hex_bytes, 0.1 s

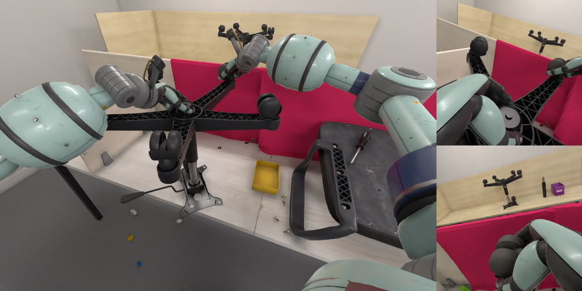R 25 228 717, -63 67 39, 52 -1 86, 48, tips 15 20 124, 23 90 128, 6 76 125, -10 40 63. L -94 250 497, 66 68 31, 41 1 -91, 40, tips 16 -21 124, 24 -73 125, 6 -77 124, -10 -41 57. Camera 645, 0 63 78, 100 -1 0

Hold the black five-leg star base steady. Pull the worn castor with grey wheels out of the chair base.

800800800800800800FFF7FF80E7FA8008008007F77D07F18008027EF7CF7F9832800800800BE3800800800800800800800800800800800800
